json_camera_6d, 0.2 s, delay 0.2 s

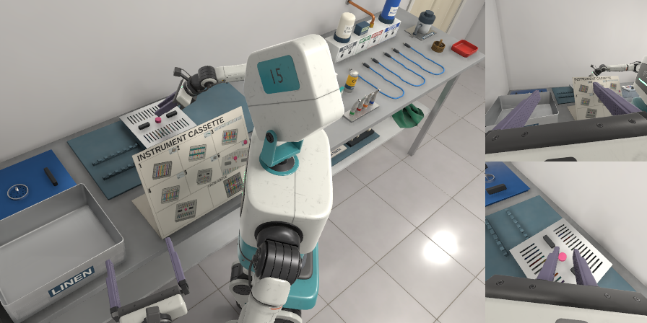R -314 -199 1675, -74 38 55, 14 -72 68, 33. L -233 213 994, -34 -67 66, 93 -33 15, 128. Base. Camera 2093, 11 -67 -73
{"right": {"position": [-0.314, -0.199, 1.675], "rotation": [-0.657, -0.581, -0.481, 0.139, -0.720, 0.680], "gripper": 0.033}, "left": {"position": [-0.233, 0.213, 0.994], "rotation": [-0.123, -0.664, -0.738, 0.931, -0.334, 0.146], "gripper": 0.128}, "base": [0.000, 0.000, 0.000]}

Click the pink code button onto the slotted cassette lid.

{"right": {"position": [-0.250, -0.255, 1.662], "rotation": [-0.656, -0.581, -0.482, 0.140, -0.721, 0.679], "gripper": 0.095}, "left": {"position": [-0.232, 0.213, 0.994], "rotation": [-0.123, -0.664, -0.738, 0.931, -0.334, 0.146], "gripper": 0.128}, "base": [0.000, 0.000, 0.000]}
